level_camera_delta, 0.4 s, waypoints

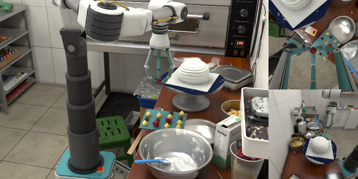R 96 621 1289, 1 100 0, -4 0 -100, 22, tips 0 -17 199, 16 9 199, -14 8 199. Base. Camera 1628, 0 46 89, 100 1 0

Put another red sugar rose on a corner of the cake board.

R468598480500504501486t500504500i495498499m505497498 B500500500
